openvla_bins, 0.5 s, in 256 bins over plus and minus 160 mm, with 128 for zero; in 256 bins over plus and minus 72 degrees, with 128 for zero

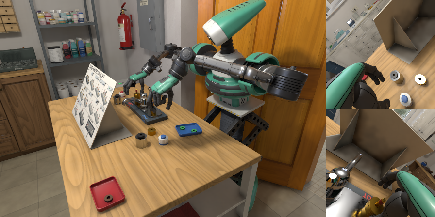R -169 -89 1217, -20 93 30, -87 -2 -50, 72, tips 15 3 125, 24 89 125, 6 90 125, -10 40 66, -21 39 60. L -8 -3 817, 3 90 43, 97 -14 22, 40, tips 15 -19 124, 24 -74 125, 7 -74 125, -10 -40 66, -21 -39 59. Base. Camera 519, -3 -90 -43

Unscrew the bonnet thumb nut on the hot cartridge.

128 127 128 128 128 128 185 128 129 128 128 128 128 128 128 128 128 128 128 128 128 128 128 128 128 128 128 128 107 128 128 128 128 128 128 128 128 128 128 128 128 128 128 128 128 128 128
